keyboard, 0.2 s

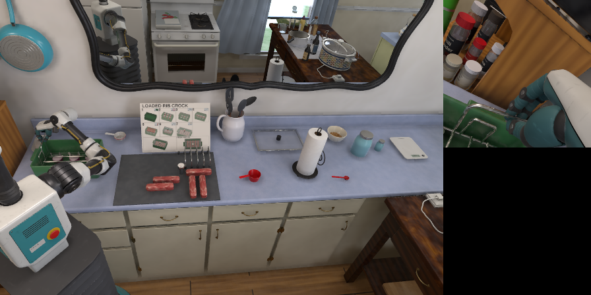R -862 1115 1233, -29 96 -3, -96 -29 1, 0, tips 15 43 124, 24 53 125, 6 54 124, -10 41 60, -22 40 54. Base. Camera 1312, 5 66 75, 100 -7 0

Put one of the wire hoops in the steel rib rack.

> a2 f1 B -6 -4 0.1
